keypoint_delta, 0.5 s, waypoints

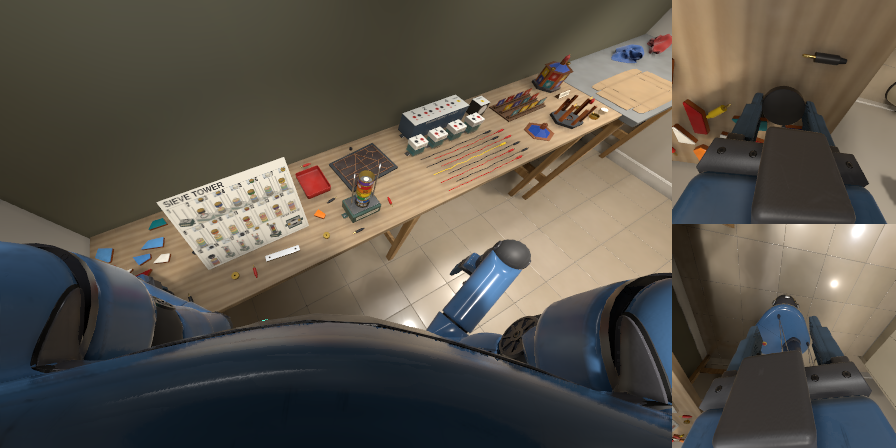R 429 741 200, 0 100 0, 73 0 -68, 69. L -595 802 150, 0 100 0, 52 0 -85, 57. Base. Camera 840, 0 87 48, 100 0 0

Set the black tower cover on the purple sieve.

R500500500 L631454567489500504513500494 B500500500
